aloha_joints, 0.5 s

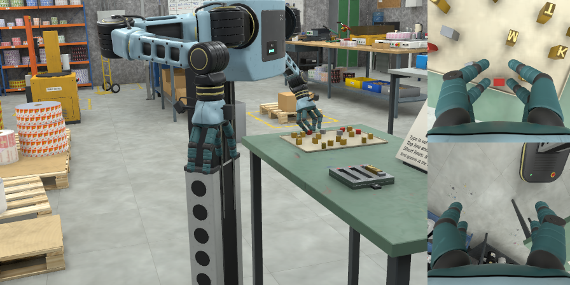R joints 91 147 -103 138 -100 83 82, 149 -480 1071, 0 0 -100, 0 100 0, 112, tips 19 -66 131, 19 66 131, -19 66 131, -19 -66 131. L joints 95 135 -139 77 132 -50 -24, 58 597 898, 37 -22 -91, -52 -85 -1, 29, tips 19 23 131, 19 -22 131, -19 -22 131, -19 22 131. Torso joints 859. Base. Camera 627 -1361 1369, -46 85 -25, 88 46 -4
[1.652, 2.353, -2.429, 1.349, 2.304, -0.871, -0.420, 0.26, 0.019, 0.023, 0.131, 0.019, -0.022, 0.131, -0.019, -0.022, 0.131, -0.019, 0.022, 0.131, 1.595, 2.559, -1.799, 2.401, -1.744, 1.443, 1.427, 1.00, 0.019, -0.066, 0.131, 0.019, 0.066, 0.131, -0.019, 0.066, 0.131, -0.019, -0.066, 0.131, 0.859, 0.000, 0.000, 0.000]

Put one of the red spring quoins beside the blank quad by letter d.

[1.665, 2.349, -2.442, 1.340, 2.301, -0.867, -0.421, 0.17, 0.019, 0.018, 0.131, 0.019, -0.017, 0.131, -0.019, -0.017, 0.131, -0.019, 0.017, 0.131, 1.595, 2.559, -1.799, 2.401, -1.745, 1.442, 1.427, 1.00, 0.019, -0.066, 0.131, 0.019, 0.066, 0.131, -0.019, 0.066, 0.131, -0.019, -0.066, 0.131, 0.859, 0.000, 0.000, 0.000]
